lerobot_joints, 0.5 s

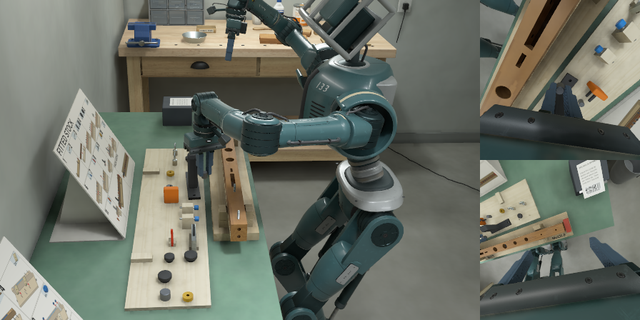R joints 119 78 -79 111 -68 113 -134, 352 -362 1165, 15 11 -98, -10 -99 -13, 110. L joints 100 28 -100 100 -83 83 5, 448 83 954, 1 0 -100, 92 40 1, 16. Torso joints 379. Base. Camera 489 1491 1733, -9 -88 -47, -100 8 3
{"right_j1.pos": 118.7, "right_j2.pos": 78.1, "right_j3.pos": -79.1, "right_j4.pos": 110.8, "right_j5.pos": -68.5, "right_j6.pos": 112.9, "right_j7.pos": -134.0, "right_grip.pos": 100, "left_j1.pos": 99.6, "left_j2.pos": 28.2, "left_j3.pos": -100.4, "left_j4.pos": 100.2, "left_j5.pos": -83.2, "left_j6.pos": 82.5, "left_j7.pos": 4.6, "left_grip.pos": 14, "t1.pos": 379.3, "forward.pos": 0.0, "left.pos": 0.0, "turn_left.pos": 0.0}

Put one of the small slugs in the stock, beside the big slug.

{"right_j1.pos": 118.6, "right_j2.pos": 78.2, "right_j3.pos": -79.1, "right_j4.pos": 110.9, "right_j5.pos": -68.5, "right_j6.pos": 112.8, "right_j7.pos": -134.0, "right_grip.pos": 100, "left_j1.pos": 103.5, "left_j2.pos": 12.0, "left_j3.pos": -95.5, "left_j4.pos": 97.0, "left_j5.pos": -77.8, "left_j6.pos": 85.8, "left_j7.pos": 4.0, "left_grip.pos": 0, "t1.pos": 380.1, "forward.pos": -0.1, "left.pos": 0.1, "turn_left.pos": 0.0}
